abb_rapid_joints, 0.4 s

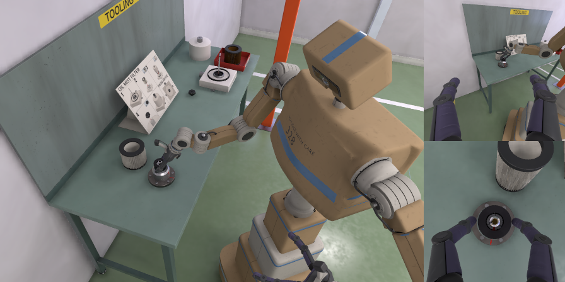R joints 19 8 -10 80 35 -72 96, 503 -389 948, 42 -29 -86, -54 -84 2, 66, tips 0 -42 146, 0 41 147. L joints -14 58 39 126 -65 32 155, 324 277 1260, 40 -87 -28, -90 -43 6, 126, tips 0 75 146, 0 -74 147. Torso joints 685. Base. Camera 623 540 2032, -26 -65 -71, -94 34 3
T_ROB_R: MoveAbsJ [19.4,7.7,-9.8,80.3,35.3,-72.4,95.6], vmax, fine, tool0;
T_ROB_R: g_MoveTo 66.0;
T_ROB_R: Set_thumb [0.0,-41.7,146.0];
T_ROB_R: Set_index [0.0,40.9,147.1];
T_ROB_L: MoveAbsJ [-14.5,57.6,38.7,126.4,-64.7,32.3,155.4], vmax, fine, tool0;
T_ROB_L: g_MoveTo 126.1;
T_ROB_L: Set_thumb [0.0,74.6,146.0];
T_ROB_L: Set_index [0.0,-74.1,146.5];
Set_torso [685.1];
Set_base [0.0,0.0,0.0];

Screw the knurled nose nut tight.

T_ROB_R: MoveAbsJ [30.4,5.0,14.9,69.1,3.6,-87.0,69.9], vmax, fine, tool0;
T_ROB_R: g_MoveTo 65.9;
T_ROB_R: Set_thumb [0.0,-41.5,145.9];
T_ROB_R: Set_index [0.0,40.9,147.2];
T_ROB_L: MoveAbsJ [-14.5,57.7,38.6,126.3,-64.7,32.3,155.4], vmax, fine, tool0;
